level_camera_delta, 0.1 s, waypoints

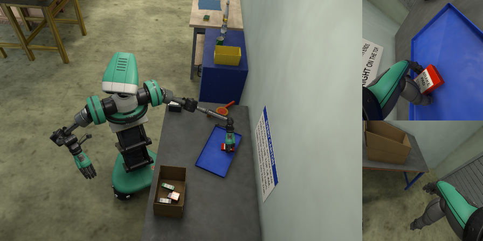R -515 1378 776, 0 100 0, 65 0 -76, 96, tips 15 -10 123, 21 104 124, 4 104 126, -12 105 122, -28 103 103. L 423 1656 1142, 17 98 -3, 16 1 99, 74, tips 15 -2 125, 24 -91 125, 6 -91 125, -10 -40 66, -22 -39 60. Base. Camera 2457, 2 76 65, 100 -3 0

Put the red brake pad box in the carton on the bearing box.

R500501500500500500499t500500500i500501500m500500499r500500500l500500500 L500500500500500500495t500495500i500505500m500505500r500500499l500500500 B500500500
